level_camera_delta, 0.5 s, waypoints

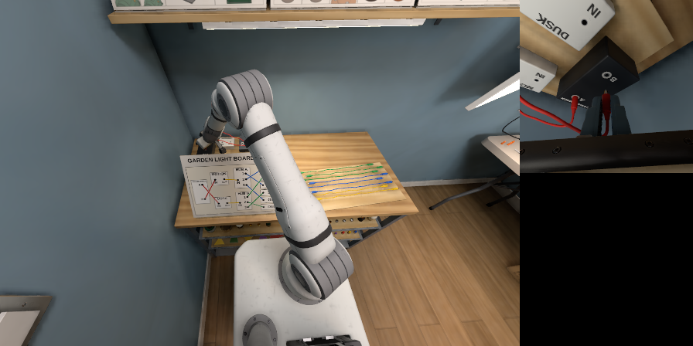R -279 636 638, -43 84 33, -62 -1 -79, 11. Base. Camera 772, 0 80 59, 100 0 0

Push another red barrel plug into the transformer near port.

R496512499500501499490 B500500500
